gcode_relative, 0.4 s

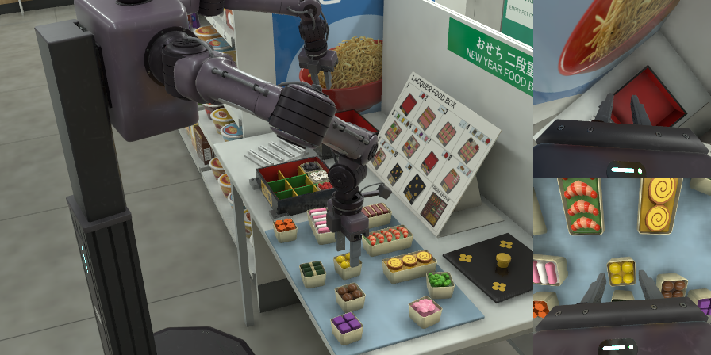R 342 -373 64, -1 0 -100, -12 -99 0, 58. L 696 279 175, 26 19 -95, 57 -82 -1, 30. Base. Camera -360 -1399 980, 39 78 -50, 88 -48 -6

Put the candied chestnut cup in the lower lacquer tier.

T1 G91 G1 X0.8 Y0.0 Z-9.7 A-0.2 B-0.1 C0.0 S53.6
